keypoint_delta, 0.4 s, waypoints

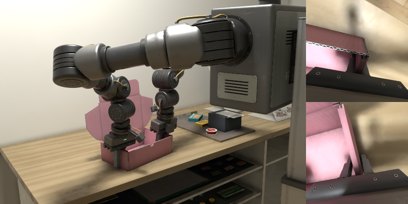R 22 472 1239, -13 98 12, 71 0 71, 28. L -138 475 1078, -12 99 12, -71 0 -71, 9. Base. Camera 492, -1 23 97, 100 3 0

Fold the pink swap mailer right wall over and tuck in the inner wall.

R499498500502500500502500500 L499503500506500506493500493 B500500499
